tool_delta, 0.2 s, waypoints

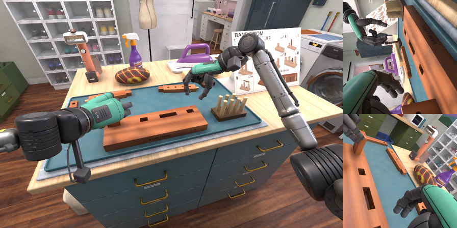R 87 294 463, -15 99 3, -87 -15 46, 35, tips 15 22 124, 24 71 126, 6 72 125, -10 40 66, -22 39 60. L -181 300 352, -34 57 75, -88 9 -46, 60, tips 15 -9 124, 23 -84 125, 6 -84 125, -10 -41 62, -22 -40 56. Base. Head -4 33. Camera 415, 1 65 76, 100 -1 0

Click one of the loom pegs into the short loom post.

R473458490501499520495t500506499i500496500m500496499r500501499l501500499 L492497500487513480501t500500500i500500500r500500502l500500502 B500500500
